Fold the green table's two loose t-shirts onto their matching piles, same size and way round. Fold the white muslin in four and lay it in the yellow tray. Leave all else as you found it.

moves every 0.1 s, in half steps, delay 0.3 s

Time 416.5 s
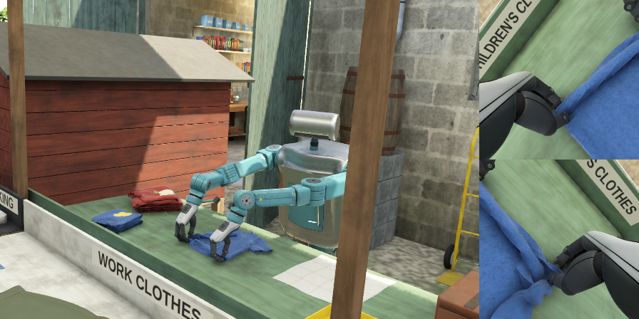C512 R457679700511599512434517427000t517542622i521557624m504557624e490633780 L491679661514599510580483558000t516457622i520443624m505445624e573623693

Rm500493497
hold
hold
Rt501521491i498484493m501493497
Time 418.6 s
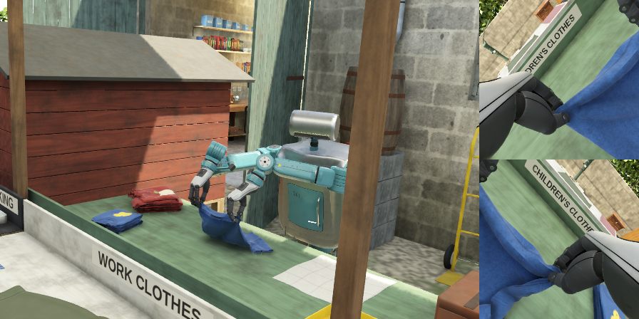C512 R467644709500600500438500421000t516542623i519557625m504555624e479625795 L503643672501600500582499557000t516457623i519443625m504446624e596604676

R535428533497498503500 L535426533497502505500
R534428531497498503500 L534428531497502503500
R534430531495496503500e498458510 L532430529499504504500
R532430530495496503500e497444520 L534430531499504504500e525464508
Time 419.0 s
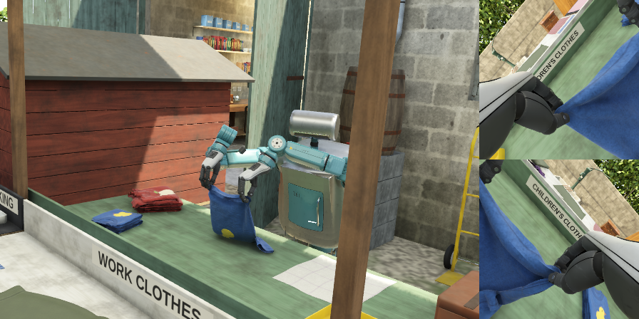C512 R476627717497600496441495420000t516542623i519557625m504555624e477619799 L512626679496600497583505555000t516457622i519443625m504446624e604596675

R531430532495498503500e500434527 L535430531497502503500e524462510
R535430533497496503500e503428530 L534430531497502503500e518464511
R534432531498496501500e507428531 L534432531497504503500e518468511
R534432531496496501500e511432530 L534432531497504503500e517468513
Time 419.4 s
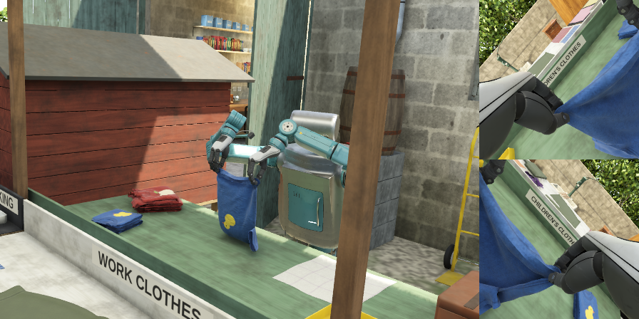C512 R483611724495600492443491419000t516542623i519557625m504555624e476609801 L519611686492600495584509553000t516457622i519443625m504446624e609589676

R533432533495498503500e514440528 L534432531499502506500e517470513
R533432533495498503500e516442527 L533432533499502506500i501519492e519468515
R533434533496496501500e519444525 L535434533497504503500
R532438530498496501500e522444528 L534438531497504503500
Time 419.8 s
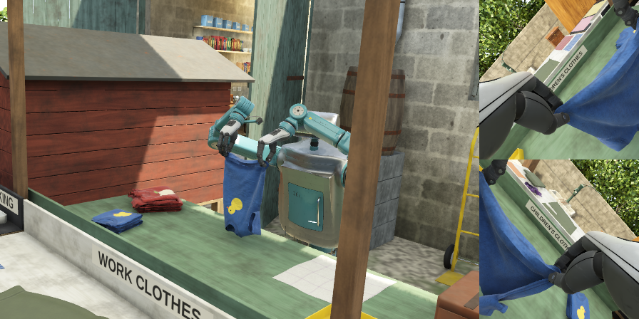C512 R490596731493599489445487417000t516542623i519557625m504555624e478594808 L527596692489599493585513551000t516457622i519443625m504446624e613581678

R520462519498498501500 L520462519
R507486506
L499500498
hold
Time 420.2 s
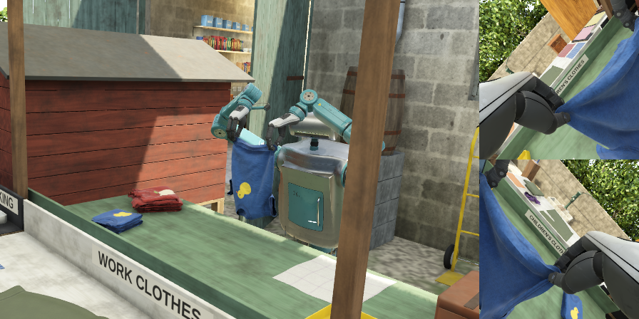C512 R497582738491599486447483417000t516542623i519557625m504555624e482581814 L534582699485599491586517549000t517457623i522443626m504446624e617575682

hold
hold
hold
hold
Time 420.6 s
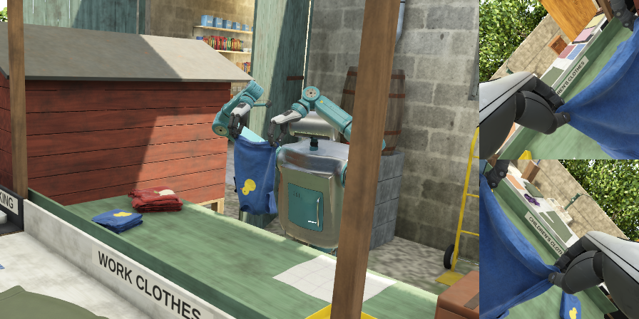C512 R498580738491598485447483417000t516542623i519557625m504555624e482580814 L535580700485599492586517549000t518457623i522443626m504446624e617574682

hold
hold
hold
hold
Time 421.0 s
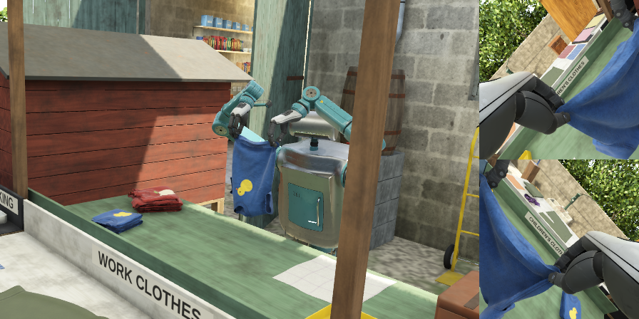C512 R498580738491598485447483417000t516542623i519557625m504555624e482580814 L535580700485599492586517549000t518457623i522443626m504446624e617574682

hold
hold
hold
hold
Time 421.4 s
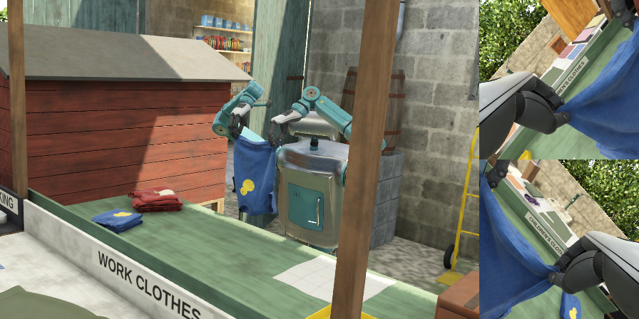C512 R498580738491598485447483417000t516542623i519557625m504555624e482580814 L535580700485599492586517549000t518457623i522443626m504446624e617574682

hold
hold
hold
hold
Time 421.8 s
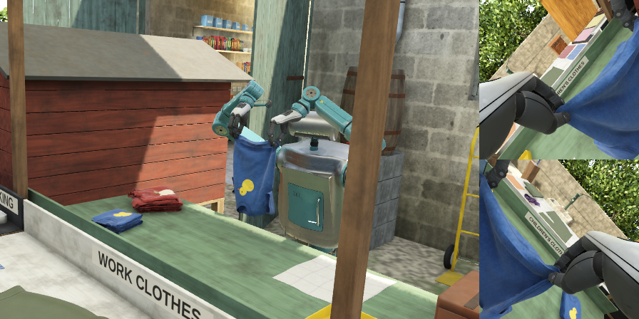C512 R498580738491598485447483417000t516542623i519557625m504555624e482580814 L535580700485599492586517549000t518457623i522443626m504446624e617574682

hold
hold
hold
hold
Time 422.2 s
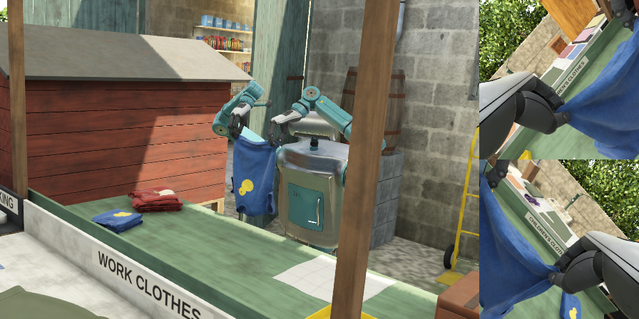C512 R498580738491598485447483417000t516542623i519557625m504555624e482580814 L535580700485599492586517549000t518457623i522443626m504446624e617574682

hold
hold
hold
hold
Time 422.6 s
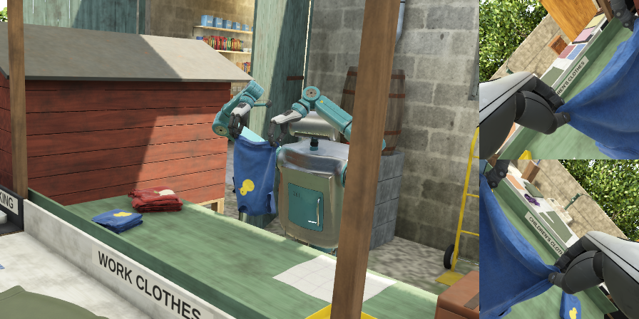C512 R498580738491598485447483417000t516542623i519557625m504555624e482580814 L535580700485599492586517549000t518457623i522443626m504446624e617574682

hold
hold
hold
hold
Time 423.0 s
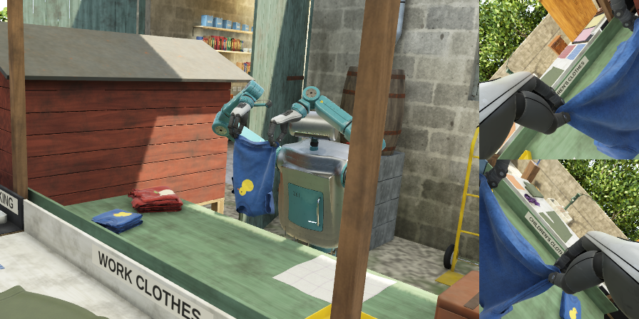C512 R498580738491598485447483417000t516542623i519557625m504555624e482580814 L535580700485599492586517549000t518457623i522443626m504446624e617574682

hold
hold
hold
hold
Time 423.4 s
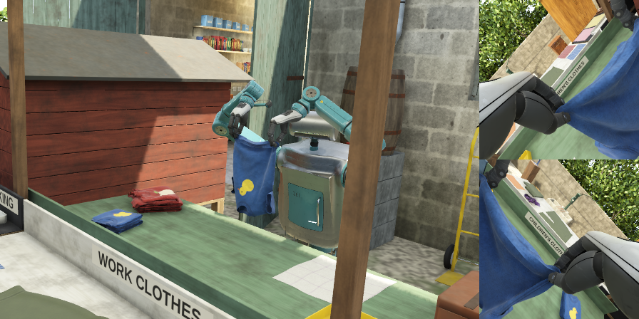C512 R498580738491598485447483417000t516542623i519557625m504555624e482580814 L535580700485599492586517549000t518457623i522443626m504446624e617574682

hold
hold
hold
hold
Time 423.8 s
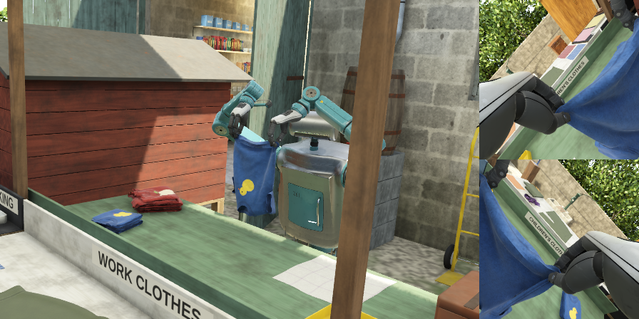C512 R498580738491598485447483417000t516542623i519557625m504555624e482580814 L535580700485599492586517549000t518457623i522443626m504446624e617574682

hold
R503504505 L503502503
R506506510 L509506506500502500500
R507506512500498500500 L513508507
R509508513 L513508507
